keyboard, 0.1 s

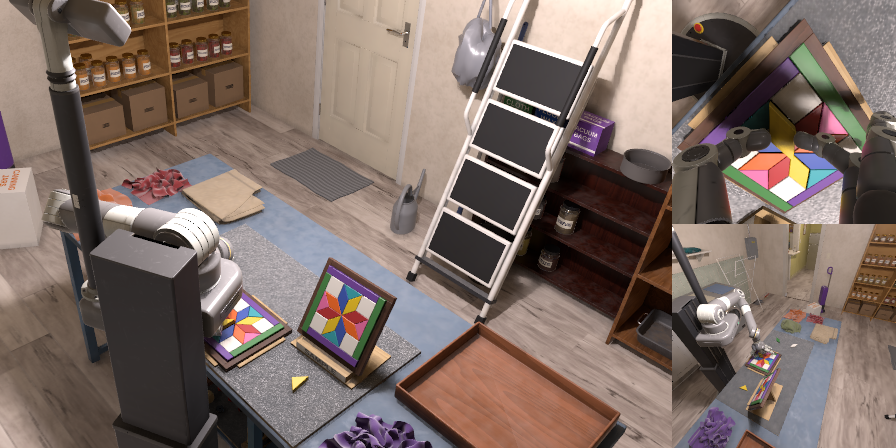R -269 1379 1441, 0 100 6, 1 -6 100, 27, tips 0 -28 158, 30 115 165, 0 22 160, -30 117 164. Base. Camera 1435, 3 57 82, 100 -6 0

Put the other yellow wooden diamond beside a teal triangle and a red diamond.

> f2 x15
